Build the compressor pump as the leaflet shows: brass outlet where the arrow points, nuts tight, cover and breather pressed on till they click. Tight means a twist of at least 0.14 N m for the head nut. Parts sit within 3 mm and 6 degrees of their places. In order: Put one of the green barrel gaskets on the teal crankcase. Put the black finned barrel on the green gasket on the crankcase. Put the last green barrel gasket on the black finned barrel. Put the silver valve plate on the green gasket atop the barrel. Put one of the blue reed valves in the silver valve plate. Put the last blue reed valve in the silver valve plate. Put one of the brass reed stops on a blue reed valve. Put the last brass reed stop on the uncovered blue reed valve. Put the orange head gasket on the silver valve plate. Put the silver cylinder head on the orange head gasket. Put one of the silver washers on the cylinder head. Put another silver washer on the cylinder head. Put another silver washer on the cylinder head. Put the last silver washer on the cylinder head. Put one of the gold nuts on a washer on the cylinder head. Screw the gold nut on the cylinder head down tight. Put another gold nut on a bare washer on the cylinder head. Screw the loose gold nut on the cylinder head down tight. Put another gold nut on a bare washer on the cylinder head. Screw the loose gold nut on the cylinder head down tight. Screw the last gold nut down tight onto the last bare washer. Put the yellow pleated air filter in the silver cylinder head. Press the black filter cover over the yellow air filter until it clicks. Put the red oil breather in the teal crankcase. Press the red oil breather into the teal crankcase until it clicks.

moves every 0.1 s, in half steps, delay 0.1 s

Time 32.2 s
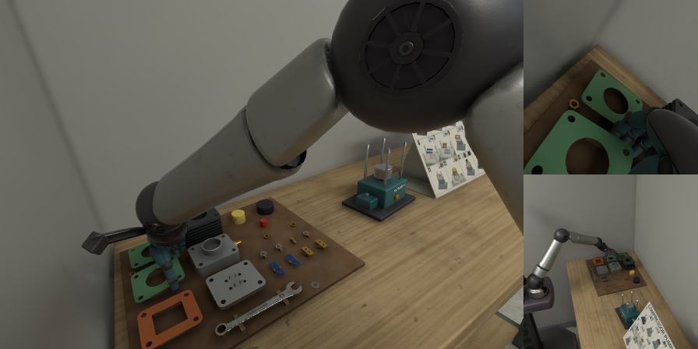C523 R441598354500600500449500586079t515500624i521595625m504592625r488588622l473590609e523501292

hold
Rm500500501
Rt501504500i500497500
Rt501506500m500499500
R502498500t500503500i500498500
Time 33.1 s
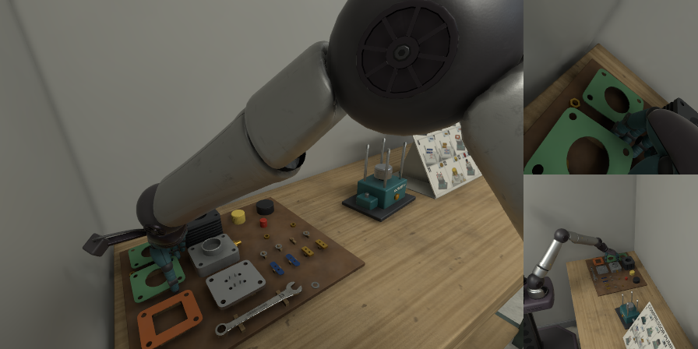C523 R441598354500600500449500586081t515498624i521596626m504593625r488589622l473590609e523501292

Rt500498500i500502500m500504500r500504500l499506498
Rm500504500r500508500l499507497
Rl499508497
R500498498500500502500t500499500i500501500m500501500l499506497
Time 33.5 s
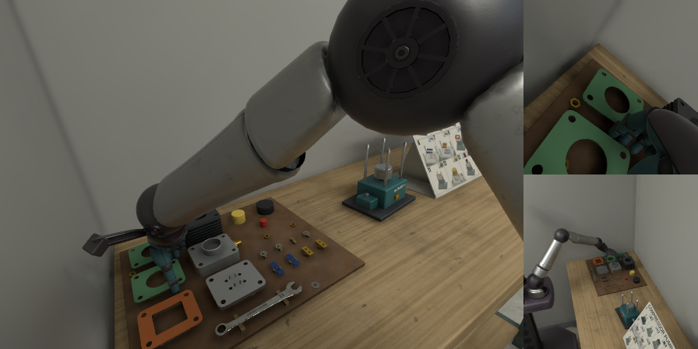C523 R441598354500600500449500586089t515495624i521599626m504599625r488596622l473594608e523501292

R492498493497500505500
R485498489496500509500
R481498488494500510500
R480498486494500511500
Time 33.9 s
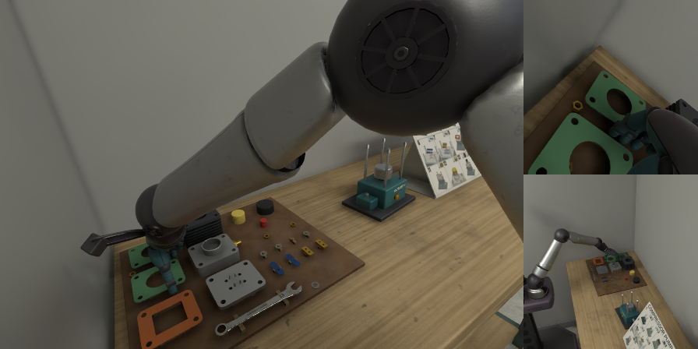C523 R439598353497600499449500586091t515494624i521600626m504600625r488600622l472596606e523501292

R480498486492500512500
R485498487494500510500
hold
hold
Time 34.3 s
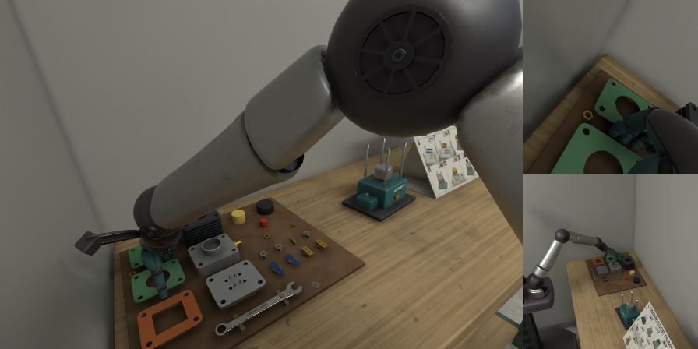C523 R436598351491600495449500586091t515494624i521600626m504600625r488600622l473596606e523501293

hold
hold
Rt500506500i500496500m500495500r500495500l500499500
hold
Ri500496500m500496500r500496500
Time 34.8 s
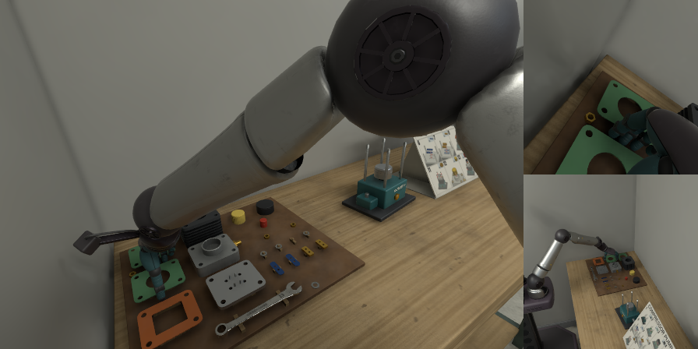C523 R435598351491599495449500586083t515498624i521596626m504596625r488596622l473593608e523502293

Rt500503500i500499500m500499500r500495500l499500500
Rt500506501i500498500m500499500
R502492500r500499500
R502486500t500507501i500497500m500497500l500501500
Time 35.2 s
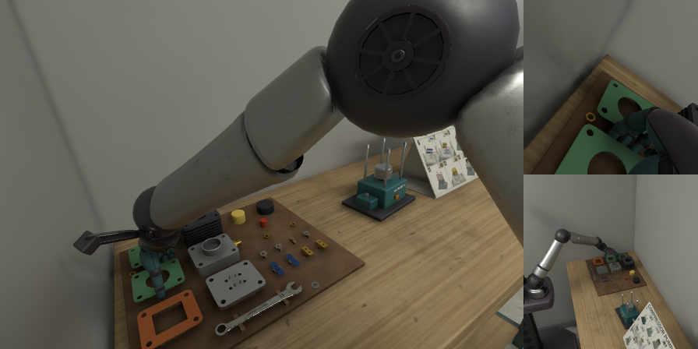C523 R435598351491599495449500586081t516499624i521595625m504595625r487594621l473591609e523502293

R502476500r500499500
R502470500t499506500m500498500
R502474500
hold
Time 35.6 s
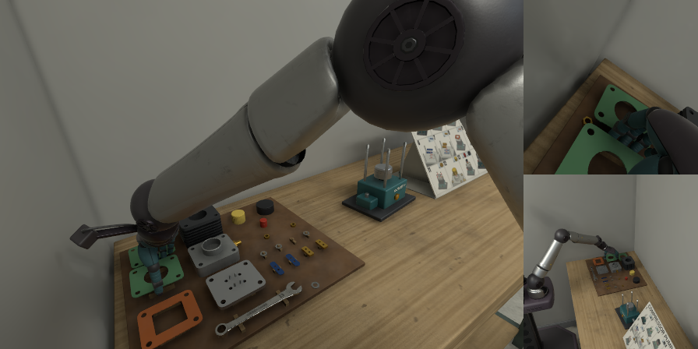C523 R435594351490599495449500586080t515500624i521595625m504595625r487595621l473592608e524500293

Rt500504501i500498501m500499500
Rt500503501
R504498499i500499500r500499500
Rt500505500i500498500
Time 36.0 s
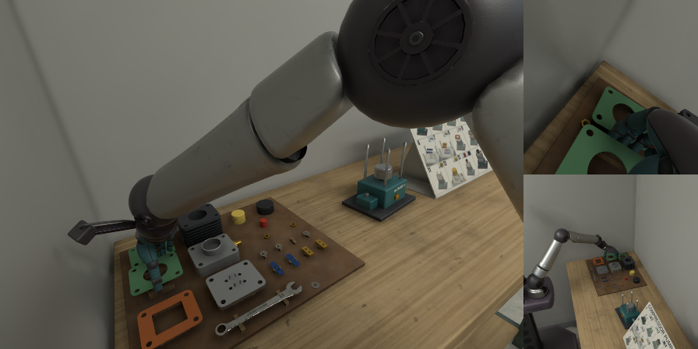C523 R435594351491599495449500586081t515499625i521595626m504595625r487594621l473592608e524500293

R523492509t500507500
R557480526i500497500
R594468545t499505501
R616458554498498500500t499504501i500498501
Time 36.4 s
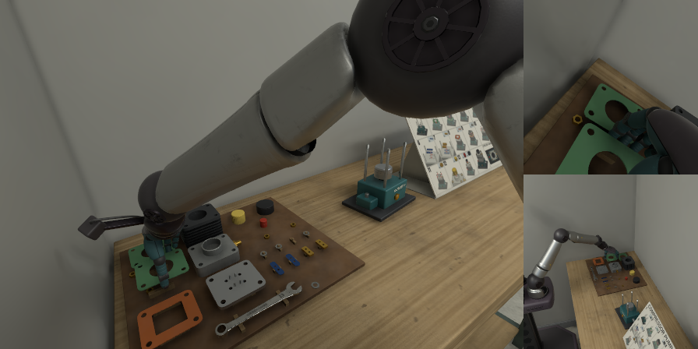C523 R440592353491599495449500586080t515500624i521595625m504595625r487595621l473592608e526499293

R625456556t499503501
R626456558498496500500t500503500i500499500
R626458558t500506500i500497500
R626458558
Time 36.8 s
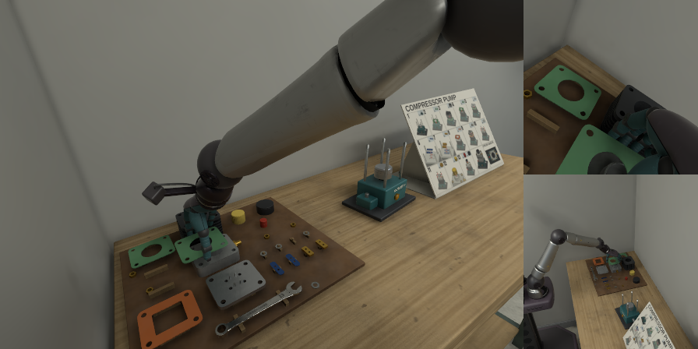C523 R463584364490599494448500585081t515499624i521595625m504595625r487595621l473592608e546490297

R627456558500498500500t500507501m500498500r500498500
R627456558t500505501e600484517
R627456558500498498500t500504500i500498500m500499500e598490515
R626458560498498498500t500503500e593494512
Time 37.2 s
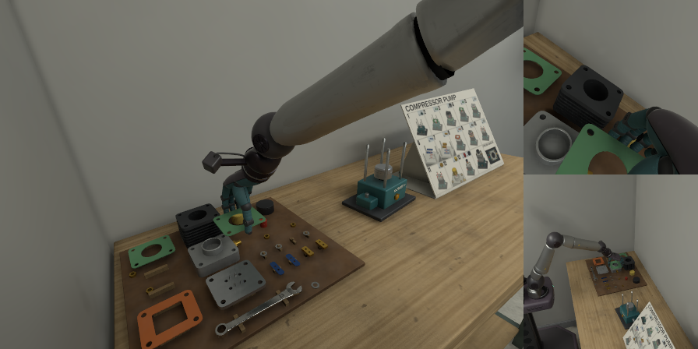C523 R482578373490599494447500585080t515499624i521595625m504594625r487594621l473592608e558487298

R626458558498496500500t500505501
R626458558t500504501
R626456558
R626456560500498500500
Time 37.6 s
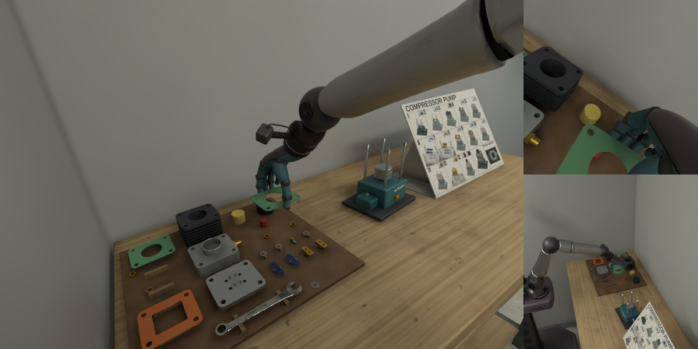C523 R503571383491599493445501584081t515499625i521595625m504594625r487594621l473592608e574486300

R626458560t500506501
R626460558498498498500t500507501i499497501m500499500
R627460558498498498500
R626460558
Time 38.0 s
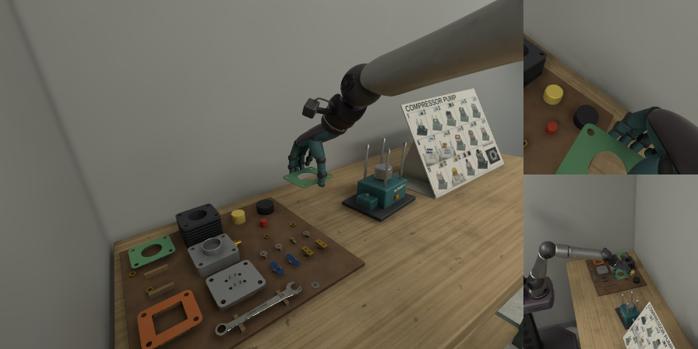C523 R524564393491599493445501583080t515500625i521595625m504594625r487594621l473592608e585487300

R628462560500496500500
R626466558
R628466560
R627468558500498498500
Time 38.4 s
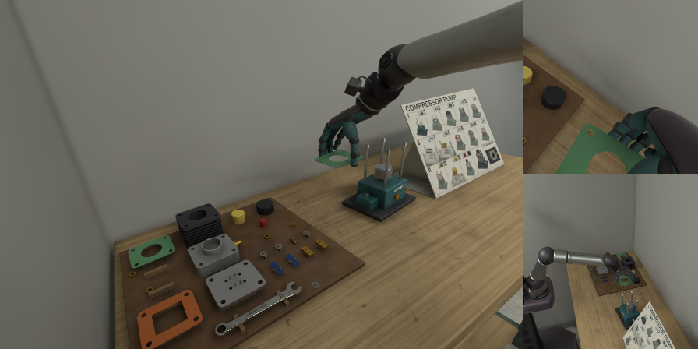C523 R548557404491599492443501582080t515500625i521595626m504594625r487594621l473592608e596492303

R628468560e545544539
R627470558500498498500
R621472555500498500500
R609474550
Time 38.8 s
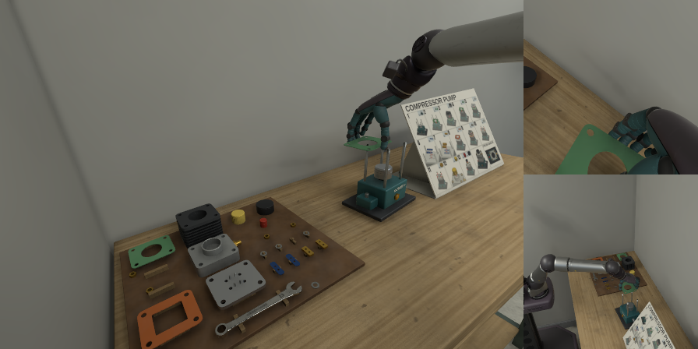C523 R568553413492599492442502581080t515500625i521595626m504594625r487594621l473592608e602497308

R582480537500498500500
R547488520
hold
hold
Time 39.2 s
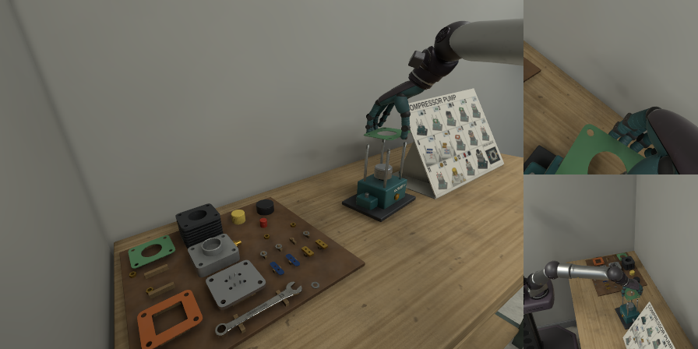C523 R581550419492599491441502581080t515500625i521595626m504594625r487594621l473592608e605505315

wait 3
R497498497
R495498497
Rt500506500i501497500r500498501
hold
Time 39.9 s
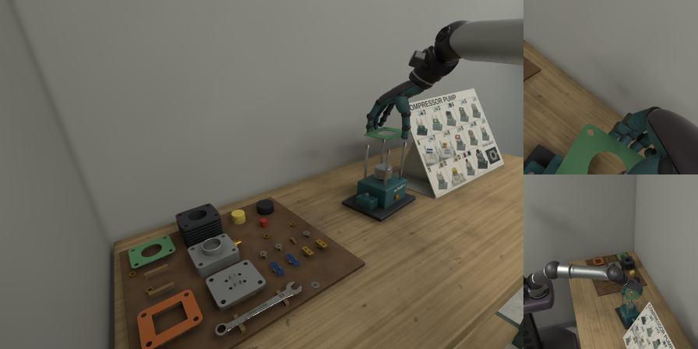C523 R581550419492599492441502581080t515500625i521595626m504594625r487594621l473592608e605505315

hold
Rm499499500r500499500
Rt499504501i500498501
R499500496t500503500r501500500
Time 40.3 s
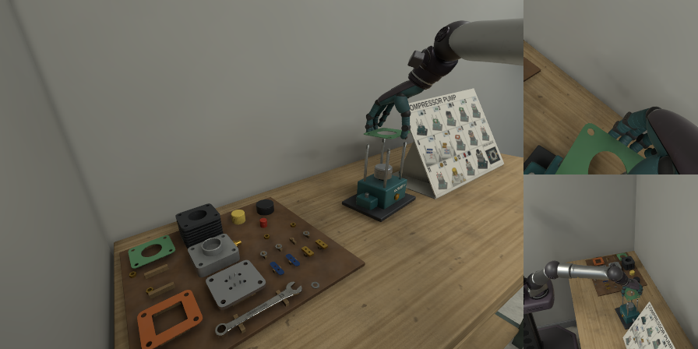C523 R580550419492599492441502581080t515500624i521595625m504594625r487594622l473592608e605505315

R501512494502500498500i500499500
R500524492501500496500t500506500i500497500m501499500
R500530490t500506501
R499528494t500505501r499500500l500499500
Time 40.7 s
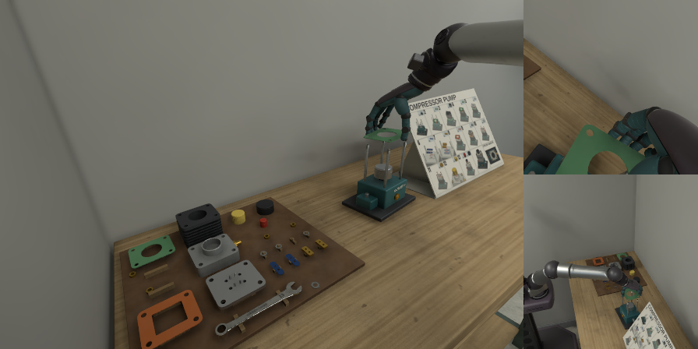C523 R581552419493599492441503581080t515500624i521595625m503594625r488595622l473592608e606505314

R499522496502500498500t500504500
R500518498t500503500i500498500
R499514496
R499512496
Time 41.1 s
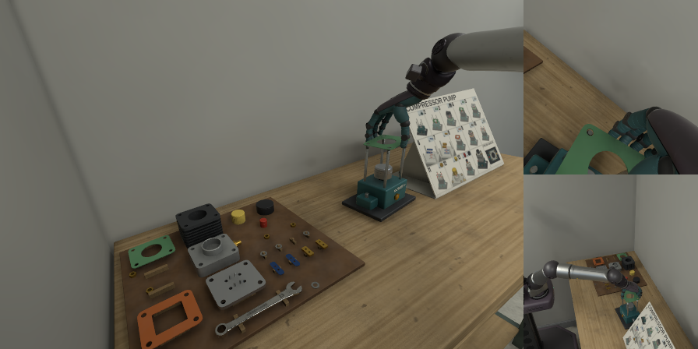C523 R581556418495600492441503581080t515500624i521595625m504594625r487595622l473591608e606504314

Rt500502501
hold
hold
hold
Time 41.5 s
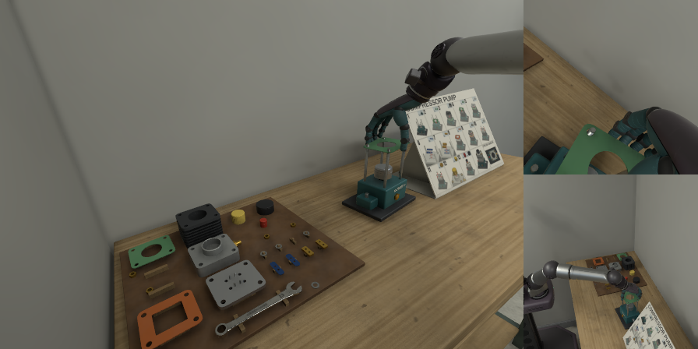C523 R581558418495600492441503581081t515499625i521595625m504594625r487595622l473591608e606504313

Rt500506500i500496501m500499500
Rt501507500
R500510498m500498500
R500528498t500505501
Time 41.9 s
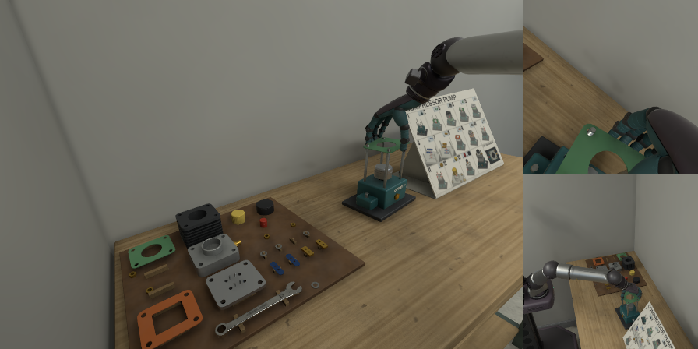C523 R581558418495600492441503581079t515500624i522595625m504594625r487595622l473591608e606504313

R500544498t500504500i500497500m500499500
R499544496t500503500
R501534496
Ri499498501
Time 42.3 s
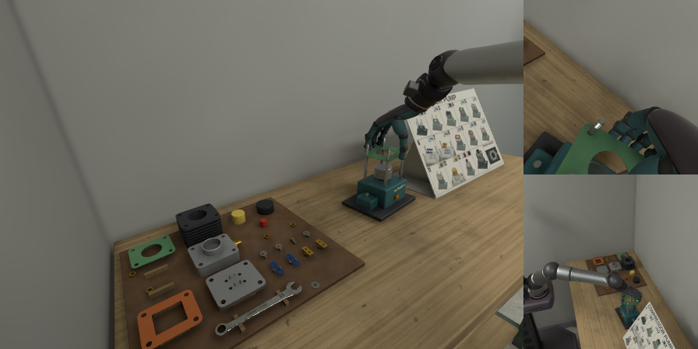C523 R581565418495600492441503581080t515499624i522595625m504594625r487595622l473591608e607505314

Rt500503501
hold
Rt500502500i500498500
Rt500504500i500497500
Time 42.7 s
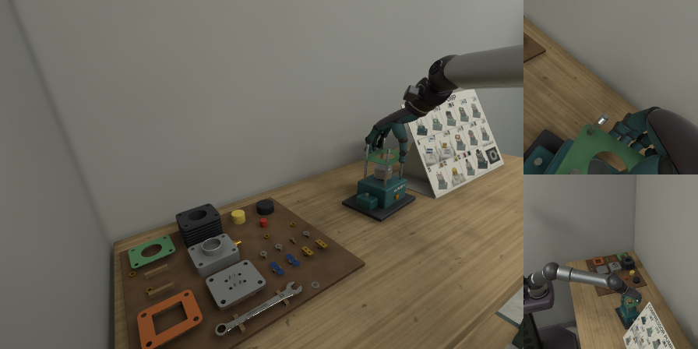C523 R581567418495600492441503581080t515499624i521596626m504594625r487595622l472591608e608506314

Rl501498501
Rt500501500i500499500l500499500
Rt500499500i500501500m500501500r500501500l500501500
Rt500496500i500504500m500504500r500504500l500503499
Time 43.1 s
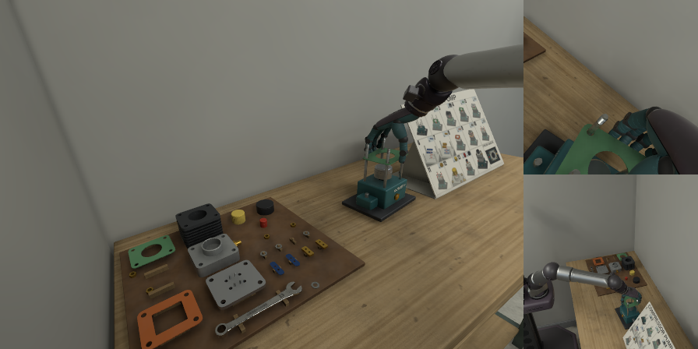C523 R581567418495600492441503581081t515499624i521596625m504594625r487595622l472591608e608506314

Rt500495501i500505501m500506500r500506500l500505498
Rt500494500i500505500m500507500r500506500l501507496
Ri500502500l502507496
Rl502507496
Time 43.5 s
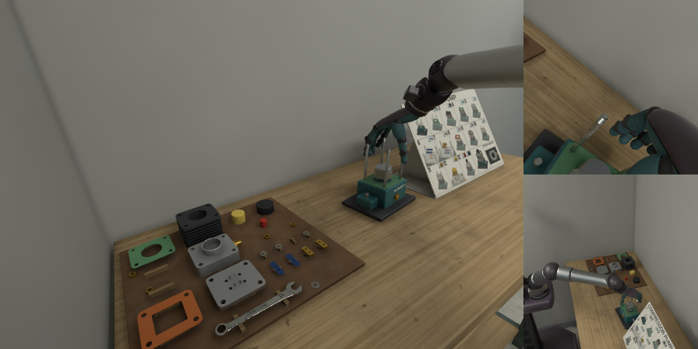C523 R581567418495600492441503581094t515492624i521602625m504602625r487602622l472598605e608506314

Rt500499500l501507496
Rl500507496
R498498498l499505497
Rl499500500
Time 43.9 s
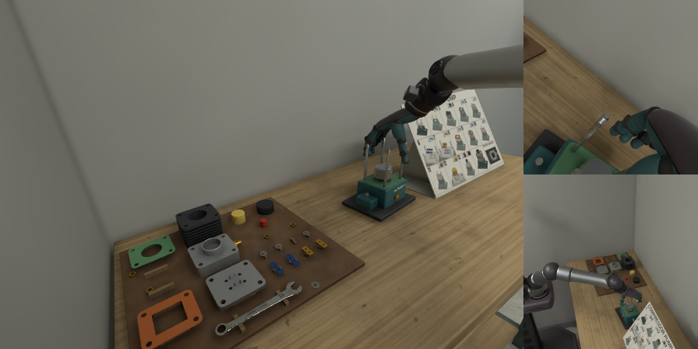C523 R581567418495600492441503581096t515491624i521602625m504602625r487602622l473605602e608506314

Rl499497502
Rl500497502
hold
R500490498t500498499i500502499m500502500r500503500l501500500
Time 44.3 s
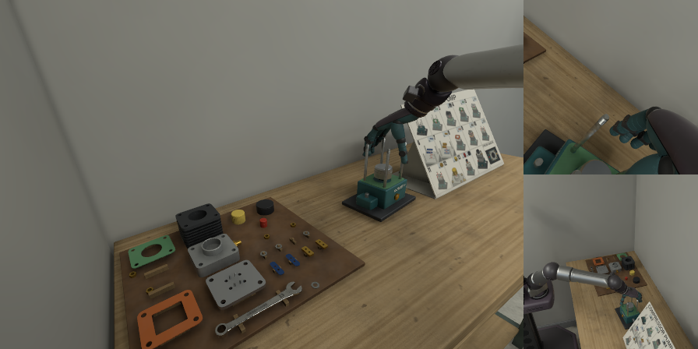C523 R581567418495600492441503581096t515491624i521602625m504602625r487602622l472603603e608506314

R500476498l500501500
R500462498
R499454496t500499500i500501500
R501452496
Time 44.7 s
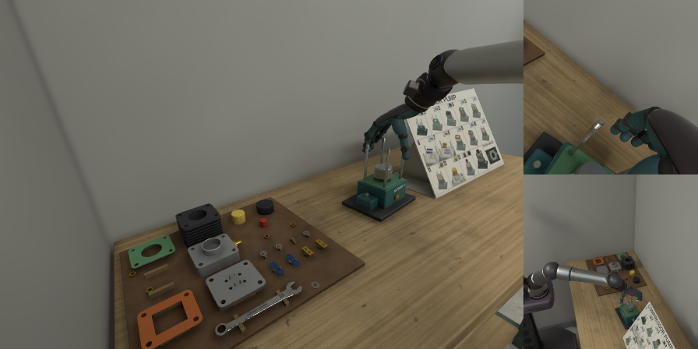C523 R581563418495600492441503581096t515490623i521604624m504604625r487605622l472602604e607505314

R501452496
R502452498
R500454498
R487452495500502500500
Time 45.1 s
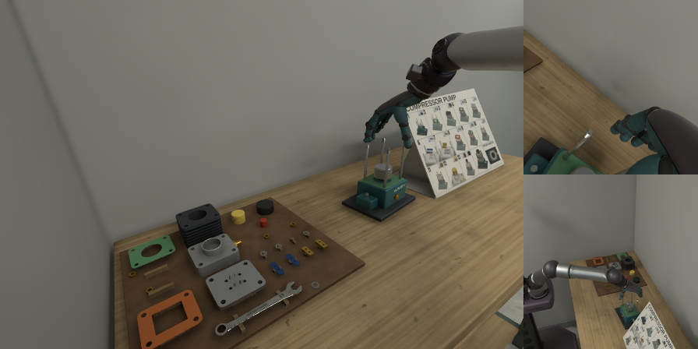C523 R581555418495600493441503581096t515489623i521604625m504604625r487605622l472602604e606504313

R464448487
R432454478
R401472471502502500500
R378494466502502498500
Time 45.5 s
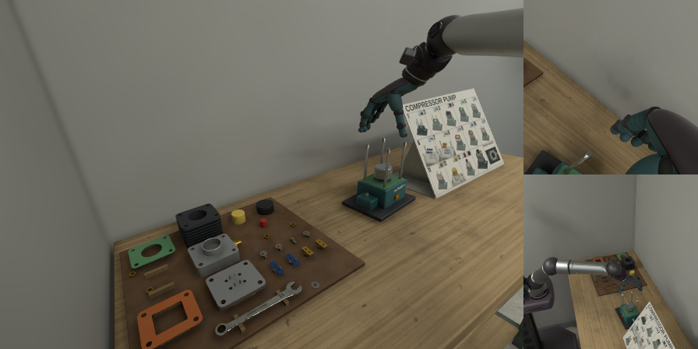C523 R574547416495600493442503581096t515489624i521604625m504604625r487605622l472602604e603501312

R369510463e459466472
R369518461503502497500e458470478
R369522461504504499500
R369520461
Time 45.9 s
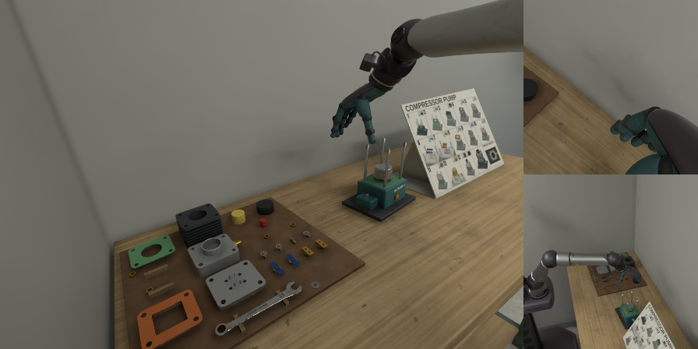C523 R549550410496600494443503582096t515489624i521604625m504604625r487605622l472602604e593494307

R366522460502502500500
R369522461502502500500
R371522461502502500500
R371522461504502499500
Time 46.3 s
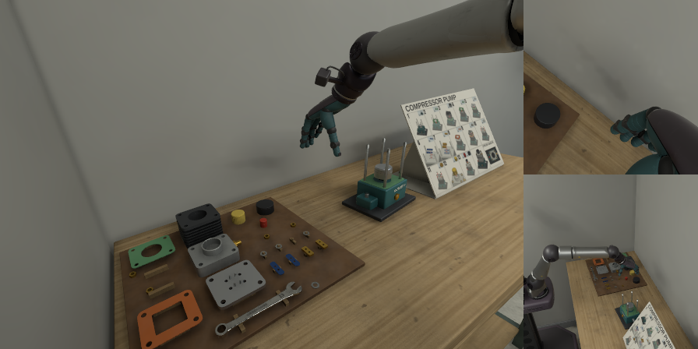C523 R527553404496600495445502583096t515489624i521604625m504604625r487605622l472602604e584491306

R371522461503502497500
R369522463503504497500
R369522463
R369522463502502500500
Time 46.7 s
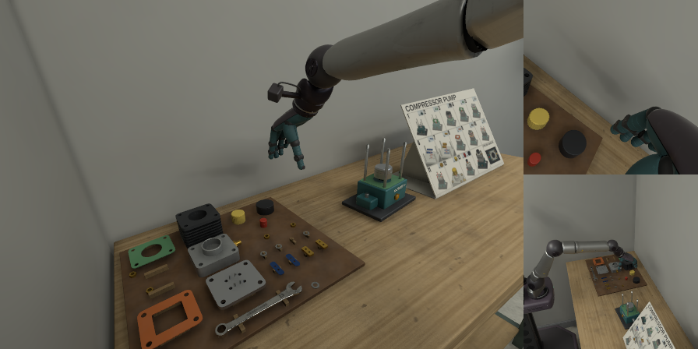C523 R507557399498600496446502584096t515489624i521604625m504604625r487605622l472602604e575490306

R369522461504502499500
R369522461e424518509
R371522461504504499500e420522509
R371522463
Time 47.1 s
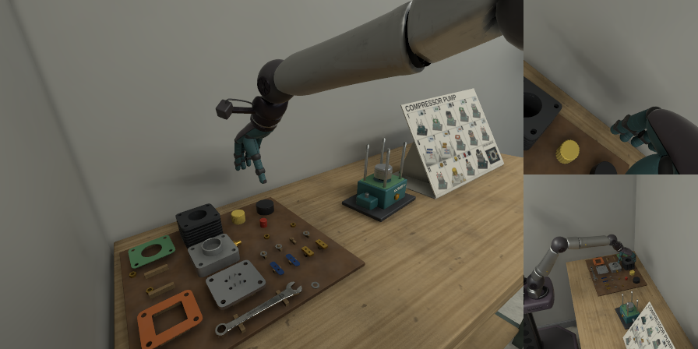C523 R484561393498600498447501585096t515489624i521604625m504604625r487605622l472602604e562492307

R371522463502504500500
R373522464
R375520464503502497500
R401516471
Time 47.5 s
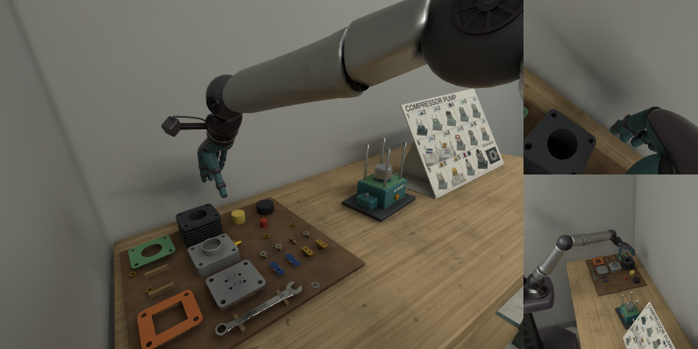C523 R462565388499600499449501586096t515489624i521604625m504604625r487605622l472602604e548497309

R440510480
hold
hold
hold
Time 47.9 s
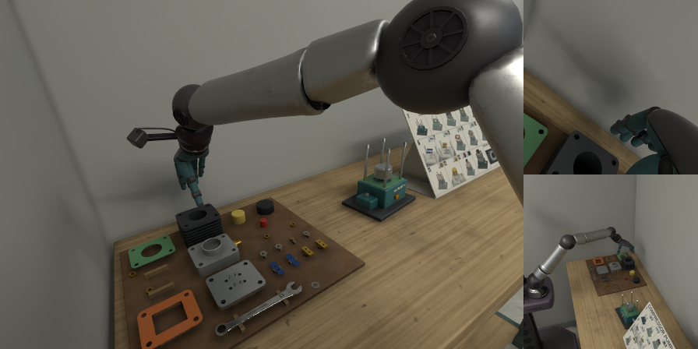C523 R452567385500600500449500586096t515489624i521604625m504604625r487605622l472602604e538502309

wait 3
R504498501
R506498501
hold
hold
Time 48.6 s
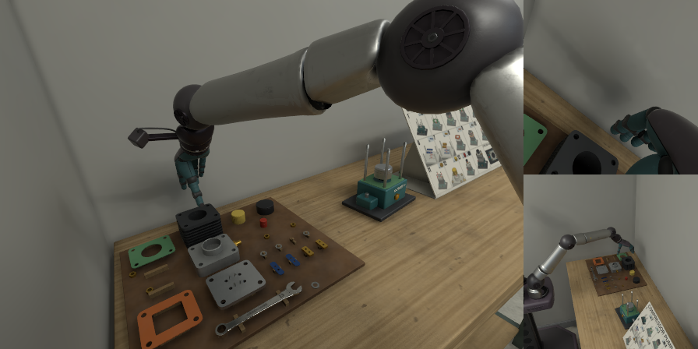C523 R452567385500600500449500586096t515489624i521604625m504604625r487605622l472602604e538502309

hold
R498518509
R494538520
R490558527
R490562529
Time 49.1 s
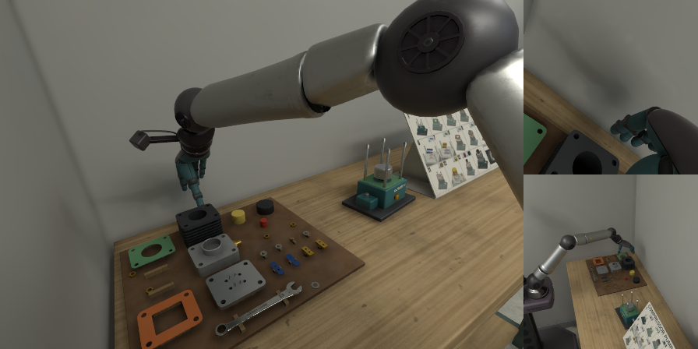C523 R452570386500600500449500586096t515489624i521604625m504604625r487605622l472602604e537503310

R493560522500500502500
R495556515
R498550509
R501544504
